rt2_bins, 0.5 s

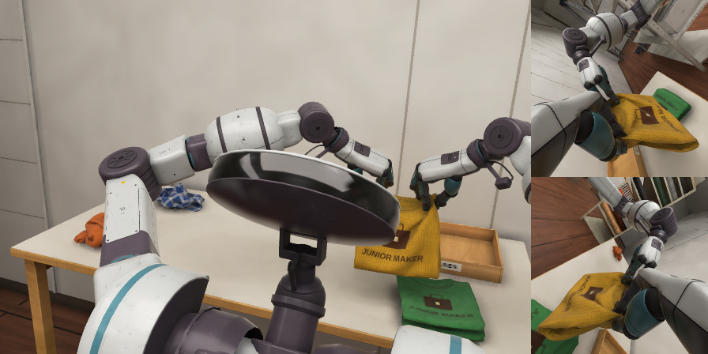R 795 -121 1092, 47 14 -87, -9 99 12, 0, tips 21 44 154, 31 62 155, 6 65 154. L 787 16 1091, 48 -7 -87, -9 99 -13, 0, tips 21 -43 154, 29 -63 155, 5 -63 155. Base. Camera -375 -182 1487, 88 37 -30, 40 -92 3

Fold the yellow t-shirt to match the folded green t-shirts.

0 122 69 125 129 127 141 255 128 128 128 128 128 128 128 128 128 113 69 125 129 128 141 255 128 128 128 128 128 128 128 128 128 128 128 128
